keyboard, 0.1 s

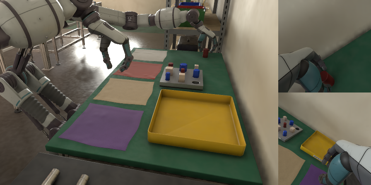R -87 292 775, 0 100 1, 97 0 -23, 33, tips 21 32 153, 30 84 154, 6 85 155. L 467 450 1482, 0 100 -1, -97 0 23, 48, tips 22 -24 153, 30 -93 155, 5 -92 154. Base. Camera 1303, 0 47 88, 100 0 0

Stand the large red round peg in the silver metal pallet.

R> x1 L> x7 index 0 1 0 middle 0 1 0
